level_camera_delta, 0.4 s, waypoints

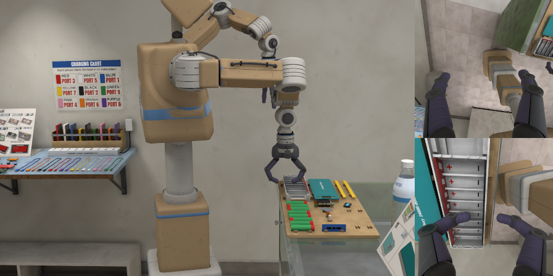R 254 547 1709, -1 100 0, -100 -1 9, 44, tips 0 -31 131, 0 30 131. L 238 313 2048, 0 100 0, 16 0 -99, 126, tips 0 75 146, 0 -74 147. Base. Camera 580, -1 22 98, 100 3 0

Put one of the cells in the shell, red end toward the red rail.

R500466500500500500501t500500499i500501500 L500500500 B500500500
